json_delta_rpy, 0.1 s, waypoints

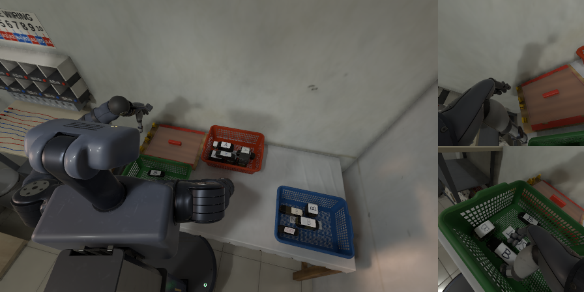R 272 89 791, -23 23 -94, 97 13 -21, 50, tips 15 14 124, 24 79 126, 6 79 125, -10 41 66, -21 39 60. L 541 94 1048, 0 0 -100, -100 0 0, 96, tips 15 12 123, 21 -106 124, 4 -106 125, -13 -107 122, -28 -104 102. Base. Camera -150 -250 1780, 60 -2 -80, -1 -100 2

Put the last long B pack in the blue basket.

{"right": {"position": {"x": -1.6, "y": 1.4, "z": -5.1}, "rotation": {"roll": 0.2, "pitch": -0.1, "yaw": -0.2}, "thumb": {"thumb_x": -0.1, "thumb_y": -0.9, "thumb_z": 0.1}, "index": {"index_x": 0.0, "index_y": 0.1, "index_z": 0.0}, "middle": {"middle_x": 0.0, "middle_y": 0.7, "middle_z": 0.3}, "ring": {"ring_x": 0.0, "ring_y": 0.1, "ring_z": 0.3}, "little": {"little_x": 0.2, "little_y": 0.0, "little_z": 0.8}}, "left": {"position": {"x": 0.2, "y": -0.7, "z": 0.9}}, "base": {"forward": 0.2, "left": -0.1, "turn_left": 0.0}}
